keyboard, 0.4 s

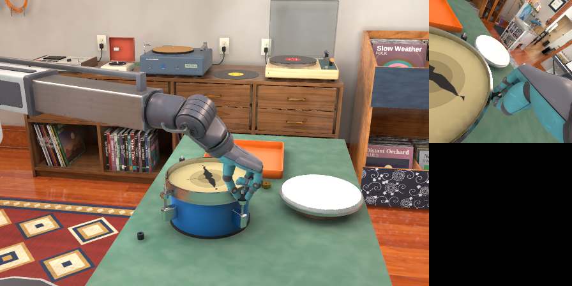R 63 469 931, -1 100 1, 94 0 33, 8, tips 16 37 121, 24 61 123, 6 59 123, -8 30 73, -16 31 64. Base. Camera 592, 0 35 94, 100 0 0

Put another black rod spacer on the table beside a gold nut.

> r3 w1 x8 index -1 0 -1 ring 0 -1 -3 little -1 -1 -4
